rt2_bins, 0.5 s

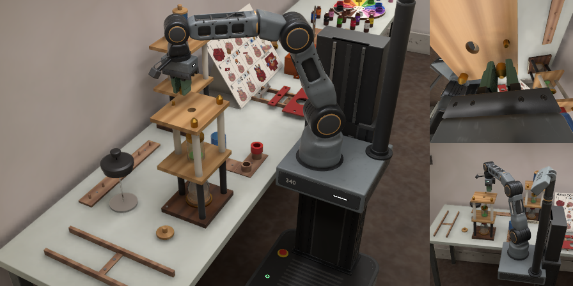R 335 -353 1229, -2 2 -100, 2 -100 -2, 19. Base. Camera 1491 477 2006, -70 -44 -57, -51 86 -3

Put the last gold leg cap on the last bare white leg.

0 152 118 121 128 128 128 255 128 128 128
